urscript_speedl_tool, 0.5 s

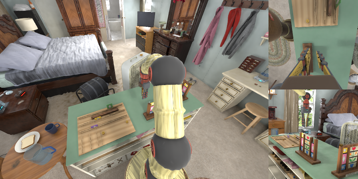R 84 672 626, 1 100 0, -40 0 92, 24. Base. Camera 953, 0 69 72, 100 0 0

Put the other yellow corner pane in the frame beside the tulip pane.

speedl(in_tool([0.219, 0.050, 0.098, 0.00, 0.00, 0.00]), a=5)
rq_move(208)
set_base([0.000, 0.000, 0.000])
